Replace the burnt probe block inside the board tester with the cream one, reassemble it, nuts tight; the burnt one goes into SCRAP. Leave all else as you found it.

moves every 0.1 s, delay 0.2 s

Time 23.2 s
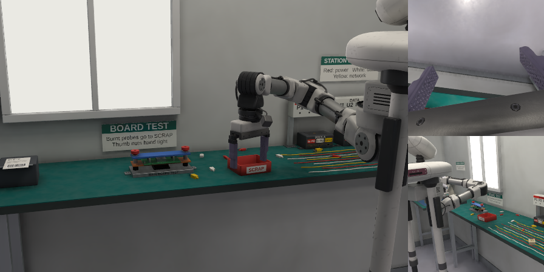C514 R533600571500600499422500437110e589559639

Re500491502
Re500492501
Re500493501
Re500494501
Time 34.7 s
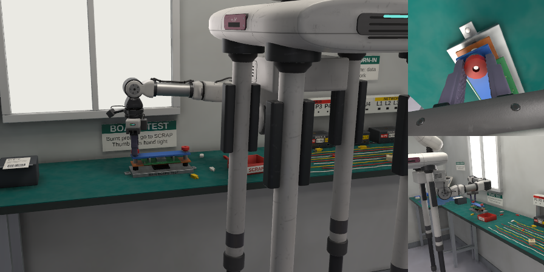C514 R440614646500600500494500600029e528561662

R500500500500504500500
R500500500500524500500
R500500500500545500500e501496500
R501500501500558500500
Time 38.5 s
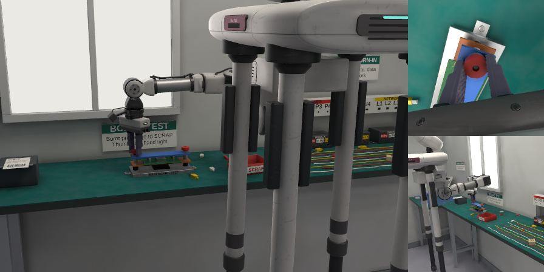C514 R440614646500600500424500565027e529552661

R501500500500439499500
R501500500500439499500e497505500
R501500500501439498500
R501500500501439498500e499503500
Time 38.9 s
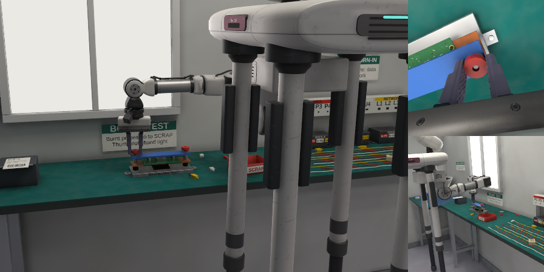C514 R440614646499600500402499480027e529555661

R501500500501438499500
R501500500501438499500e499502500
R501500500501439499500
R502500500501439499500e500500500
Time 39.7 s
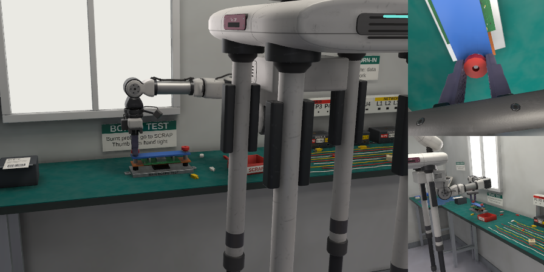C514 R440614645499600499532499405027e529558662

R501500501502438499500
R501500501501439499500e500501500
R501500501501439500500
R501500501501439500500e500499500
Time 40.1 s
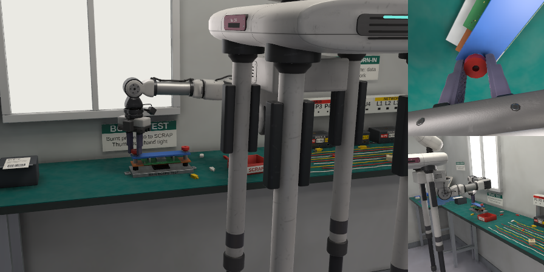C514 R440613645500600499587500452027e529560661

R501500501501439499500
R501500501501439499500e500501500
R501500501501438499500e500501500
R501500501501438499500
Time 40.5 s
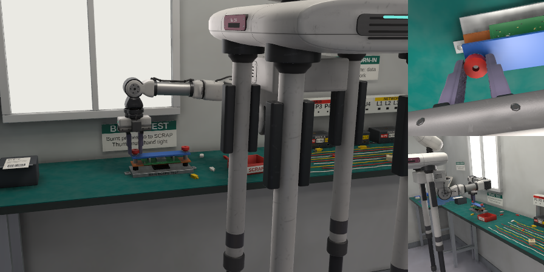C514 R440613645500600499590501543027e529560662

R501500501501439499500e500500500
R500500501501443499511
R500500501501462500500
R500500501501484500500
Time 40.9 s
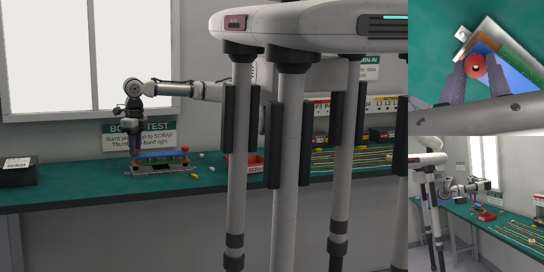C514 R440613645500600499538501593027e529562662

hold
hold
hold
R500500499500504500500
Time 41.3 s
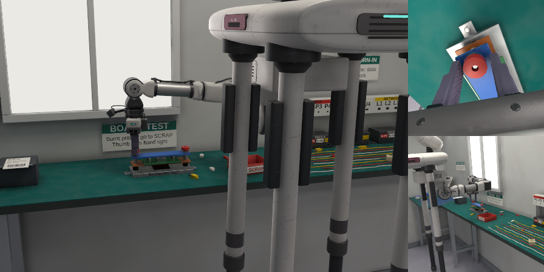C514 R440613646500600500494500600038e529562662

R500500499500523500500e501496500
R500500500500545500500
R500500500500558500500e501496500
R500500500500561501500
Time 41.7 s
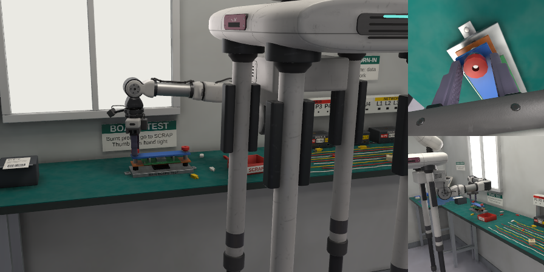C514 R440613646500600500506500600038e529561662

R500500500500561501500e500498500
R500500500500561500500
R500500500500562500500e501497500
R500500500500562500500e501496500
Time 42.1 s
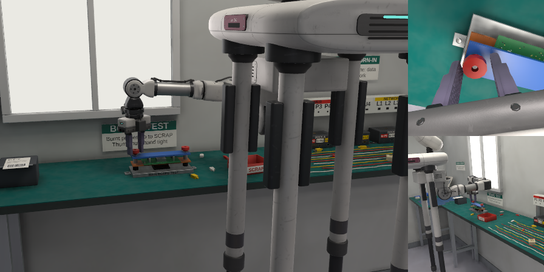C514 R440613646500600500577500564038e529561662

R500500500500561501500
R500500500500561501500e501496500
R500500500500561500500
R500499500500561500500e498493499
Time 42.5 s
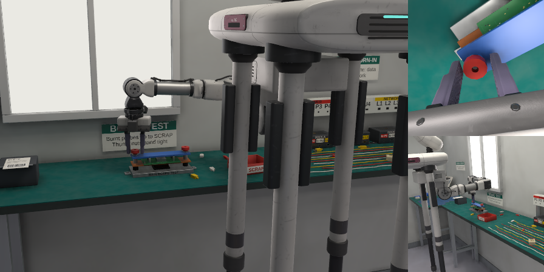C514 R440613646500600500599500485038e529560662

R500500500500561500500
R500500500500562500500
R500500500500562501500e500497500
R500500500500561501500
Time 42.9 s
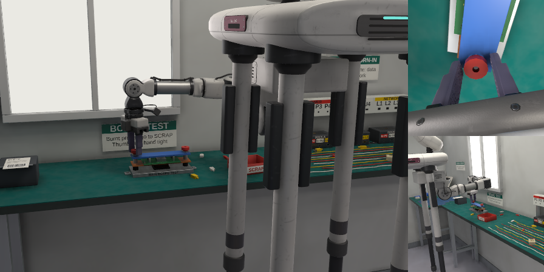C514 R440613646500600500555500416038e529558661

R500500500500561501500e502494500
R500500500500561500500
R500500500500561500500e499493499
R500500500500561500500
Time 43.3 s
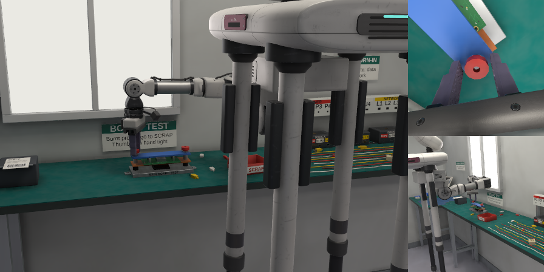C514 R440613646500600500473500404038e529557661

R500500500500561501500e502495500
R500500500500561501500
R500500500500562501500e499492499
R500500500500562500500
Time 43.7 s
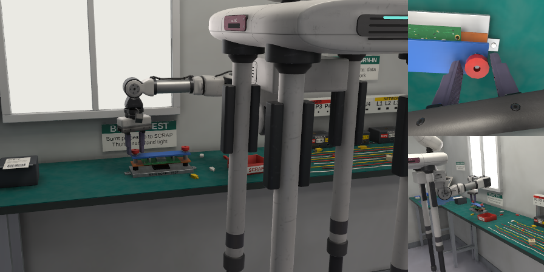C514 R440613646500600500410500456038e529555661

R500499500500561500500e500492499
R500500500500557501462
R500500500500538501500
hold
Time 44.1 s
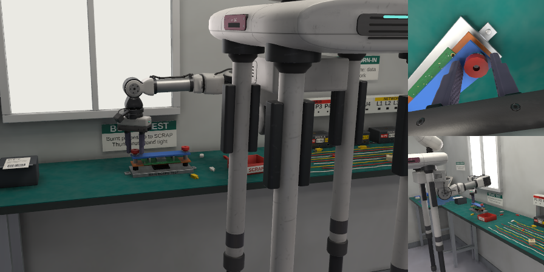C514 R440613646500600500404500529038e529552661

R500500500500503500500
hold
hold
hold
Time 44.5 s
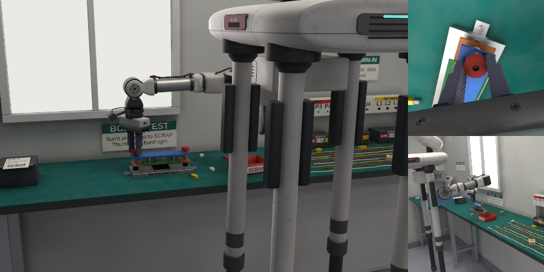C514 R440613646500600500426500567027e529552661

hold
R500500500500476500500e500501500
R500500500500453499500
R500500500500440499500e498504500
R500500500500439499500
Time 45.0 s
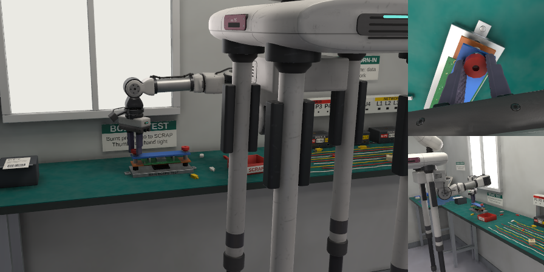C514 R440613646500600500414500551027e529552661

R501500500500438499500e498503500
R501500500500438499500
R501500499501439499500e499502500
R501500500501439499500
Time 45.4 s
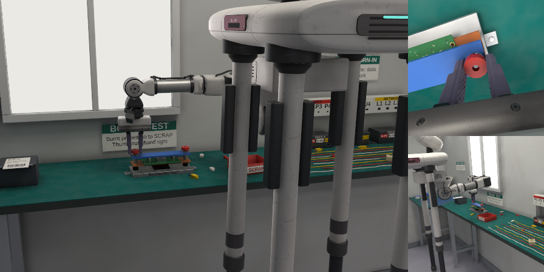C514 R440613646499600500405499470027e529554661

R501500500501439499500
R502500500501438498500e498505500
R502500500501438498500e500501500
R502500500501439499500
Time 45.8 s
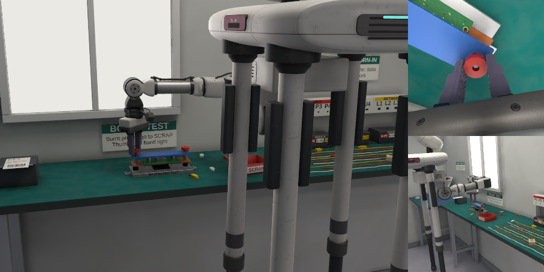C514 R439613646499600499459499409027e529557661

R502500500501439499500e500500500
R502500501501439499500
R502500501501438499500
R502500501501439499500e499503500
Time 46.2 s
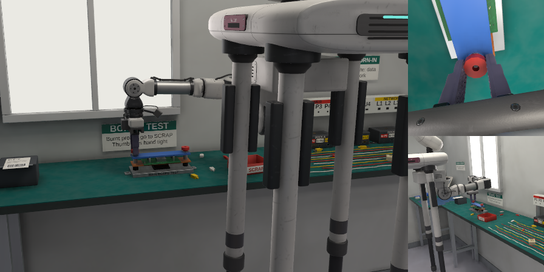C514 R439613645499600499532499405027e529558661

R502500501501439499500
R502500501501439499500e500500500
R501500501501438499500
R501500501501438500500e500500500
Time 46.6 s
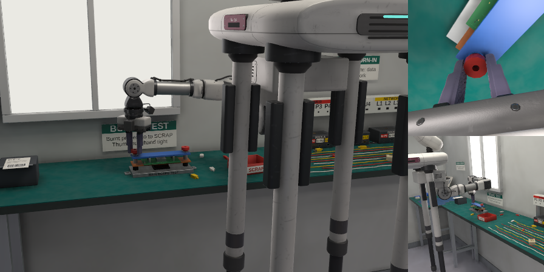C514 R440613645500600499596500471027e529560662

R501500502501439500500
R501500502501439500500e500499500
R501500501501439500500
R500500501501439500500e500500500
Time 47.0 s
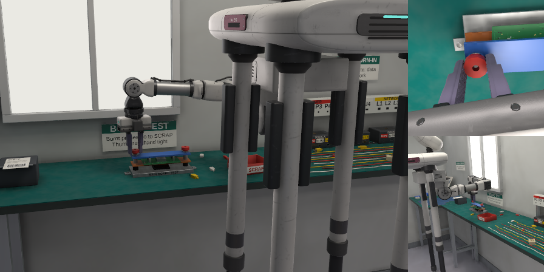C514 R440613645500600499585501552027e529560662

R500500501501439500500
R500500501501442500511e500501500
R500500501501462500500
R500500501501484500500
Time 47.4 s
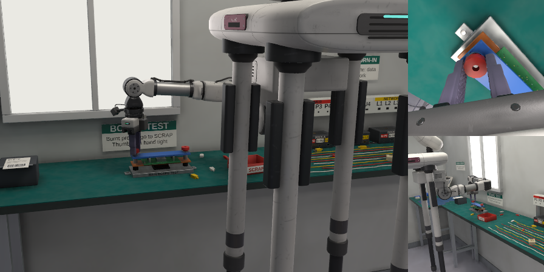C514 R440613645500600499518501598027e528561662

hold
hold
hold
R500500500500504500500
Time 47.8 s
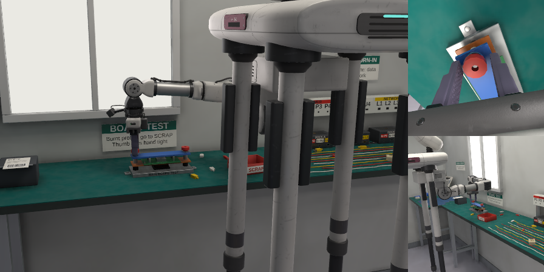C514 R440613646500600500494500600038e528562662

R500500500500523500500e501497500
R500500500500545501500
R500500500500558501500e500498500
R500500499500561501500
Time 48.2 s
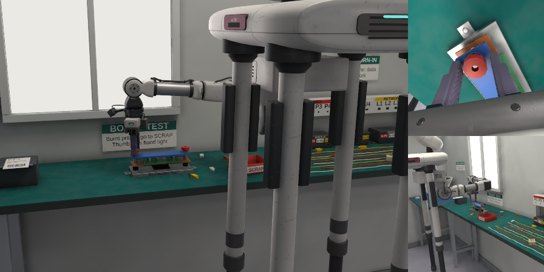C514 R440613646500600500505500600038e528561662

R500500499500561500500e501496500
R500500500500561500500
R500500501500561500500e501496500
R500500500500562501500
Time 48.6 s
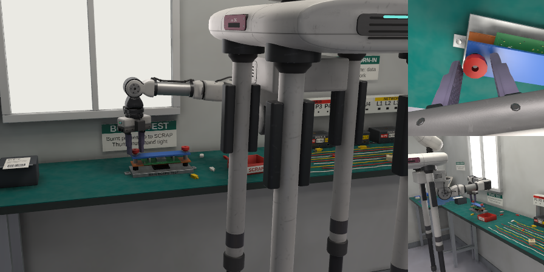C514 R440613646500600500583500556038e529561662

R500500500500562500500e501497500
R500500500500561500500
R500500500500561500500e498495499
R500500500500561500500
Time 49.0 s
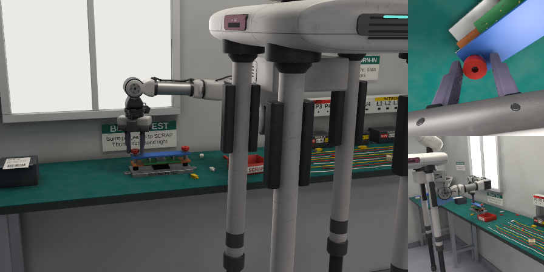C514 R440613646500600500597500475038e529560662

R500500500500561500500e501495500
R500499500500561501500
R500500500501561501500e501494500
R500501500500562500500
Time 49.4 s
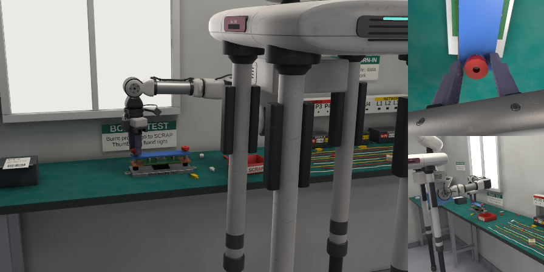C514 R440613646500600500555500416038e529558661

R500500500500562500500e498494499
R500500500500561501500
R500499500500561501500e502495500
R500500500500561501500
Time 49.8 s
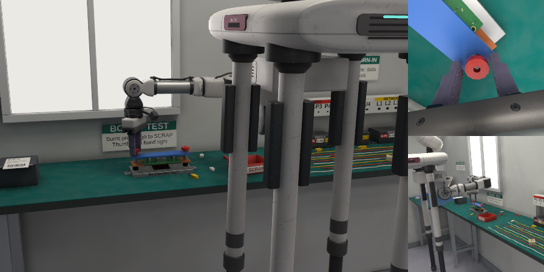C514 R440613646500600500463500407038e529557661

R500500500500561500500e499493499
R500501499500561500500
R500500500500562501500e499493499
R500499500500561501500
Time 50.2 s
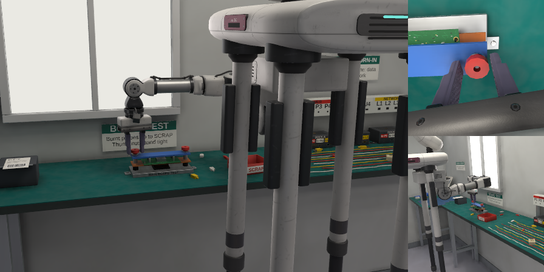C514 R440613646500600500410500456038e529555661

R500499501500561501500e500492499
R500500500500557501462
R500500500500538500500
R500500500500516500500
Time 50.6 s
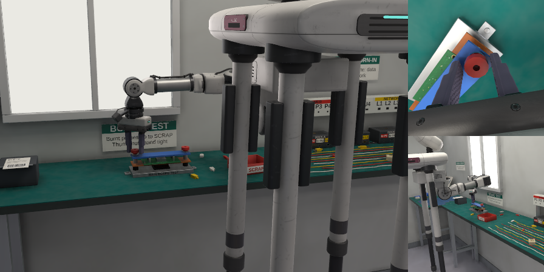C514 R440613646500600500412500547038e529553661

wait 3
R500500500500500500500
hold
hold
R500500500500477500500e500500500
R500500500500453500500
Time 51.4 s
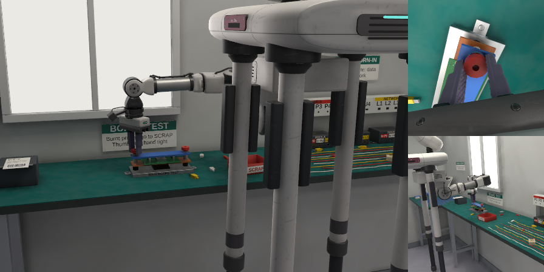C514 R440613646500600500425500566027e529552661

R500500500500440500500e501505501
R500500499500439499500
R501500499500439499500e501505501
R501500499500438499500
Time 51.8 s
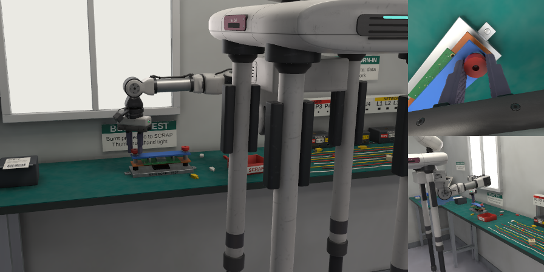C514 R440613646500600500402500522027e529553661

R501500499500438499500e499503500
R501500499500439499500
R502500500500439498500e499504500
R502500500501439498500
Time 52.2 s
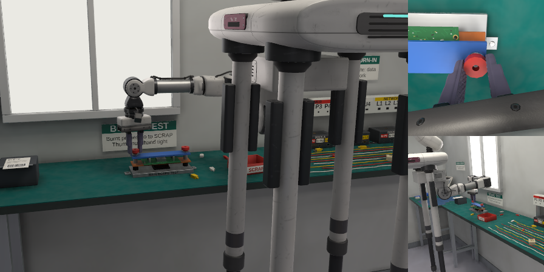C514 R440613646499600500419499441027e529555661

R502500500501438499500e499502500
R502500500501438499500
R502500500501439499500e500500500
R502500501501439499500
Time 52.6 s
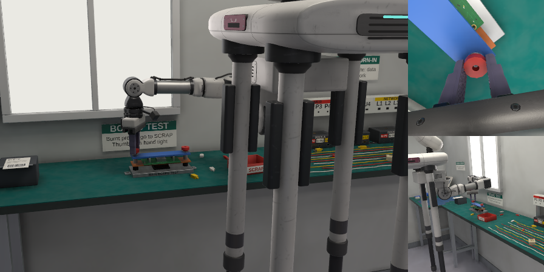C514 R439613646499600499480499402027e529557661

R502500501501439499500e500500500
R502500501501439499500
R502500501501439499500
R502500501501439499500e500501500
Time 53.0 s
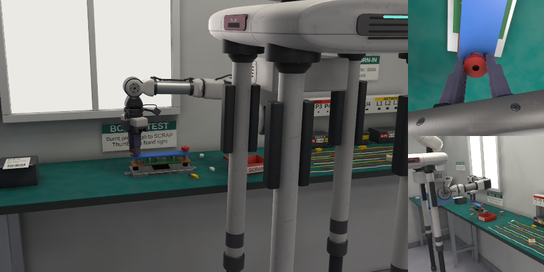C514 R439613645499600499568500427027e529559661

R502500502501439499500
R501500502501439499500e500501500
R501500502501438500500
R501500502501438500500e500499500
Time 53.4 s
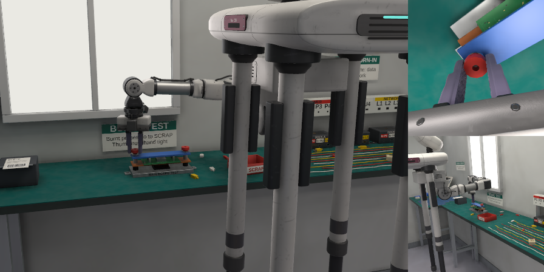C514 R440613645500600499600500502027e529560662

R501500502501439500500
R501500501501439500500e500499500
R500500501501439500500
R500500501501443500511
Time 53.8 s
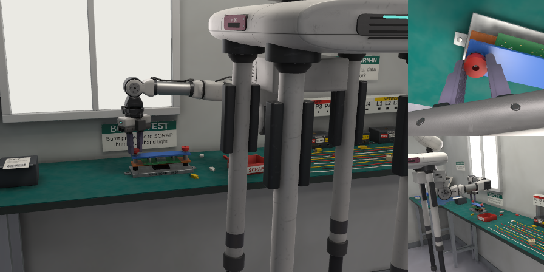C514 R440613645500600499564501576027e529561662

R500500501501462500500e500501500
hold
R500500500501497500500
R500501500500504500500
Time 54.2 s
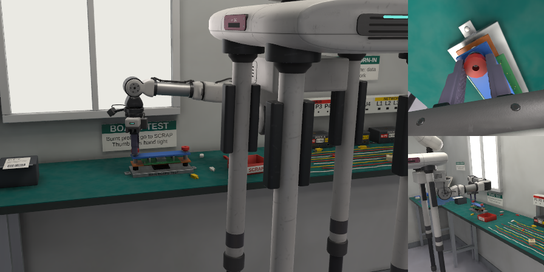C514 R440613645500600499501501600027e528562662

R500501500500524500500
R500500500500547500500e501496500
R500499500501560500500
R500499500501563501500
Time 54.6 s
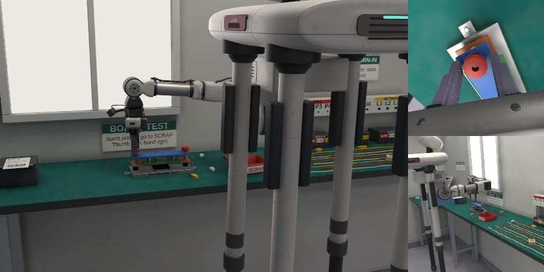C514 R440613646500600500506500600038e528562662

R500500500500563501500e500497500
R500500500500563501500
R500500500500563500500e501496500
R500500500500564500500
